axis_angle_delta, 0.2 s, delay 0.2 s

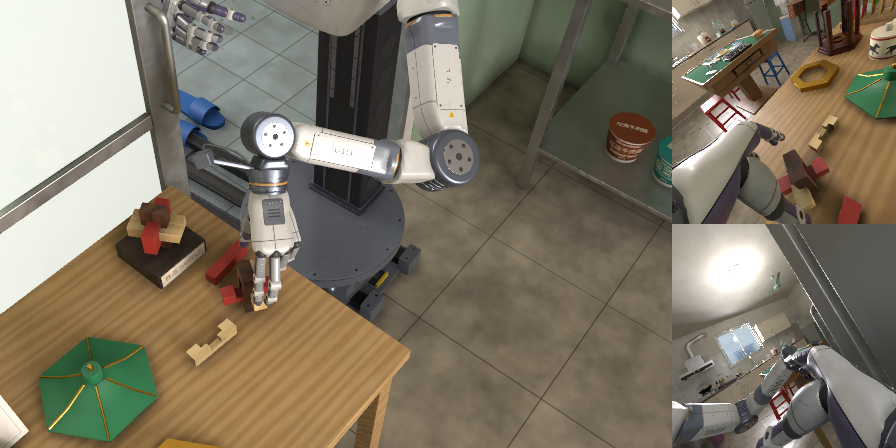R 321 -2 280, -29 94 -15, 86 33 39, 96, tips 15 -12 123, 21 106 124, 4 106 125, -13 107 122, -28 104 102. L 597 271 85, 18 -12 -98, -58 -81 0, 96, tips 15 12 123, 23 -105 125, 6 -106 125, -10 -40 66, -21 -39 60. Camera 1147 766 1089, -54 -34 -77, -58 82 5

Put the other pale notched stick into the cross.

right position: 0.0 0.0 0.0
left position: 2.3 -0.1 2.2; rotation: 0.33 0.24 -0.91 14.8; thumb: 0.0 0.0 0.0; index: 0.0 -0.2 0.0; middle: 0.0 0.0 0.0; ring: 0.0 0.0 0.0; little: 0.0 0.0 -0.1
